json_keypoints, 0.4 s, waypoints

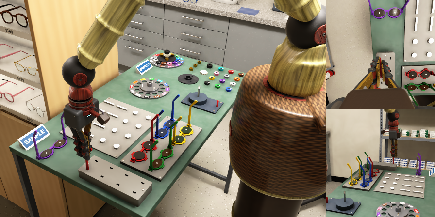R 660 202 93, 5 -3 -100, -42 -91 0, 3. Base. Camera 378 920 754, 6 -83 -55, -100 -9 3
{"arm": {"points": [654.1, 204.8, 213.2, 665.3, 212.0, 93.4, 655.6, 191.3, 93.4]}, "base": [0.0, 0.0, 0.000]}

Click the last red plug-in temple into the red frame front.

{"arm": {"points": [645.4, 197.9, 267.8, 656.0, 203.8, 148.0, 647.5, 185.7, 148.1]}}
